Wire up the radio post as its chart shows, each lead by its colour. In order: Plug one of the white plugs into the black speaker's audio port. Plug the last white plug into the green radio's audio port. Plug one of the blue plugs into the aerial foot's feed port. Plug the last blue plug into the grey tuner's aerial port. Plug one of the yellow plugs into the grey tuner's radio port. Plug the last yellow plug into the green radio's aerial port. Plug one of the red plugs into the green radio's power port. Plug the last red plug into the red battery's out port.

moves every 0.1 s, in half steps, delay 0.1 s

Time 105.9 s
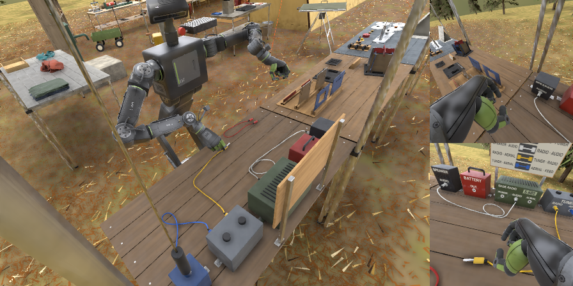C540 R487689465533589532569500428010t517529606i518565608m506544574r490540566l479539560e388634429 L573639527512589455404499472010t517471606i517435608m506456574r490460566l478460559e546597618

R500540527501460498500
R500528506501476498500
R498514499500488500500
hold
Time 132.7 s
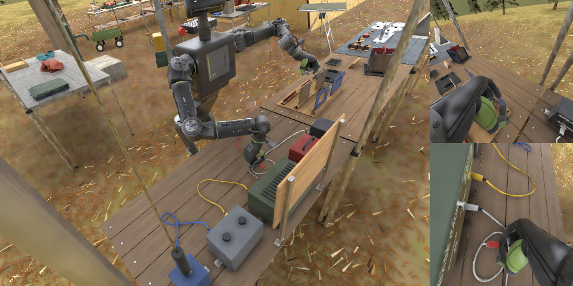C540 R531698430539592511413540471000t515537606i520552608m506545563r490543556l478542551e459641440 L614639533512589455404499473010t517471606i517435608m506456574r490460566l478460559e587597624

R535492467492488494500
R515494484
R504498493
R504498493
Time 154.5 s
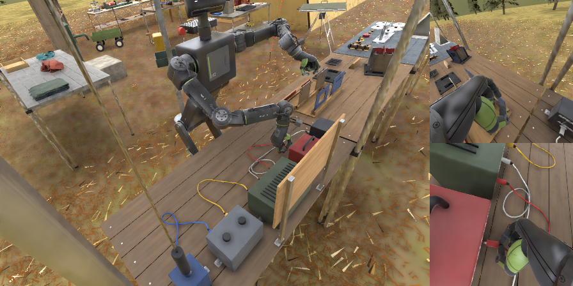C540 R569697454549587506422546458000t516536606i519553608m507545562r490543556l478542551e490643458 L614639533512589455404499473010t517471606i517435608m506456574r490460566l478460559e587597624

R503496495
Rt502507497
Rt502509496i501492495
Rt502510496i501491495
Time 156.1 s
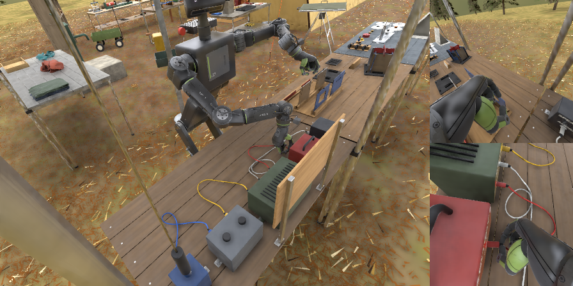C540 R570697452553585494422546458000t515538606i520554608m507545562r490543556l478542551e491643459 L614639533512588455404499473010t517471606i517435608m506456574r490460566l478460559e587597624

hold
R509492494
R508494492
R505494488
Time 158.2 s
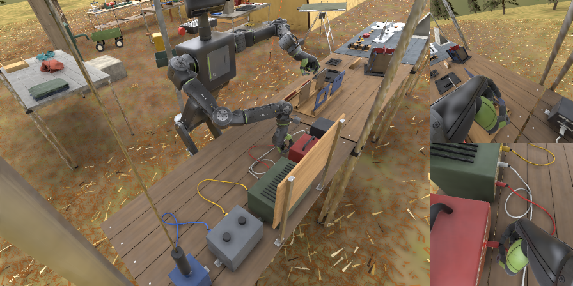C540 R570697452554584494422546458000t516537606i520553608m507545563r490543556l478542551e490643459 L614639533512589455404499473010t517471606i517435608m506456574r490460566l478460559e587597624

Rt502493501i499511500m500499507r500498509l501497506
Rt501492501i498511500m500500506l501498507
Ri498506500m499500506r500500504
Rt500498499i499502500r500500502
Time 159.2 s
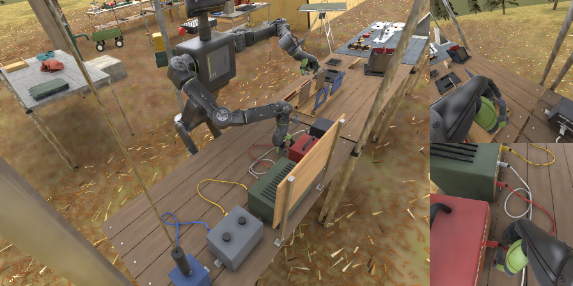C540 R570697452554584494422546458010t518529606i518565608m506543574r490540566l479539559e490643459 L614639533512589455404499473010t517471606i517435608m506456574r490460566l478460559e587597624

R471454526e485516499
R459436535e482530509
R454434540e483532515
R468454529e491520513
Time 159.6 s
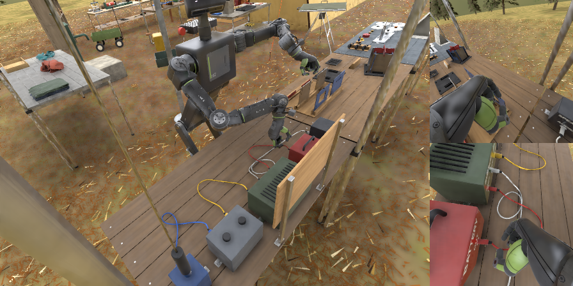C540 R564686459554584494422547458010t518529606i518565608m506543574r490540566l479539559e485648459 L614639533512589455404499473010t517471606i517435608m506456574r490460566l478460559e587597624

R486480512
hold
hold
hold
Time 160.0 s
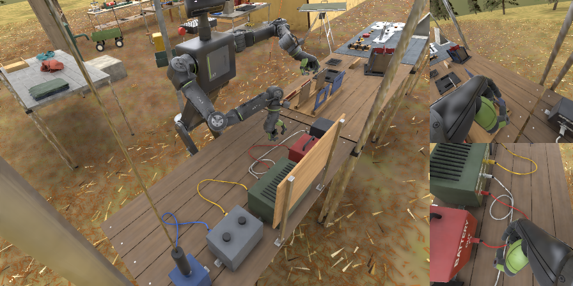C540 R561682461554584494422547458010t518529606i518565608m506543574r490540566l479539559e485649460 L614639533512589455404499473010t517471606i517435608m506456574r490460566l478460559e587597624

R484478502500484500500e489482472
R468456504500470500500e474466447
R458444504500460500500e466460438
R454440505500454500500e463460441
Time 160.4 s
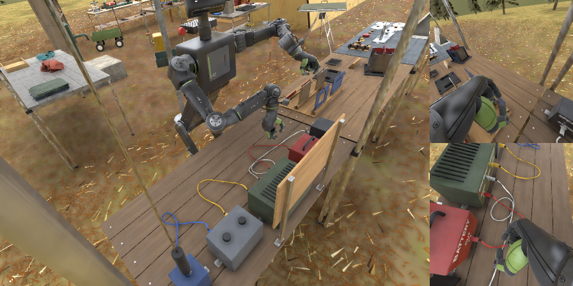C540 R557676462554584502429547447010t518529606i518565608m506543574r490540566l479539559e480644451 L614639533512588455404499473010t517471606i517435608m506456574r490460566l478460559e587597624

R456442505500456500500e465462451
R460446506500462500500e470468462
R470460505500470500500e479476474
R480474503500480502500
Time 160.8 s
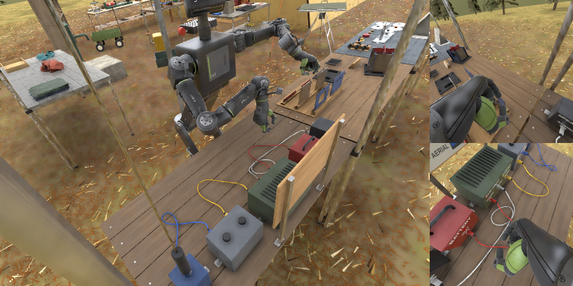C540 R548664464551584518449546428010t518529606i518565608m506543574r490540566l479539559e473637442 L614639533512588455404499473010t517471606i517435608m506456574r490460566l478460559e587597624

R490486500500490502500
hold
R498498500
hold
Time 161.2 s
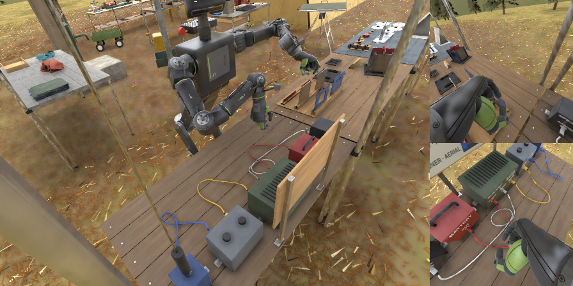C540 R547662464549584521454546424010t518529606i518565608m506543574r490540566l479539559e473636441 L614639533512589455404499473010t517471606i517435608m506456574r490460566l478460559e587597624

hold
hold
hold
hold
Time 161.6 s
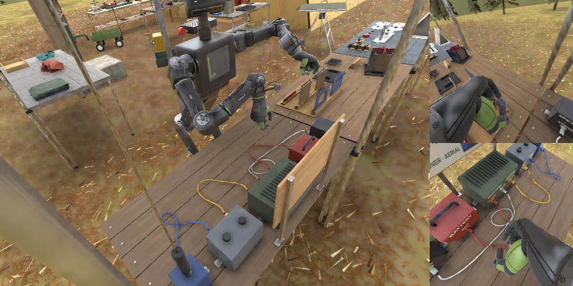C540 R547662464549584521453546424010t518529606i518565608m506543574r490540566l479539559e473636441 L614639533512589455404499473010t517471606i517435608m506456574r490460566l478460559e587597624

hold
hold
hold
hold
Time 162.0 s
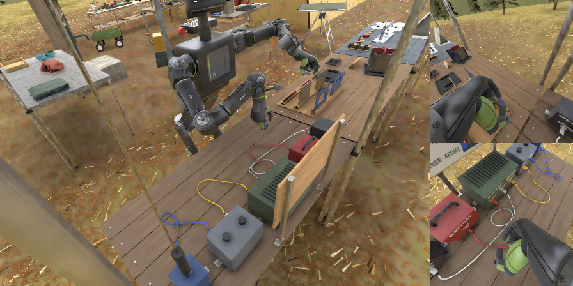C540 R547662464549584521453546424010t518529606i518565608m506543574r490540566l479539559e473636441 L614639533512589455404499473010t517471606i517435608m506456574r490460566l478460559e587597624

done
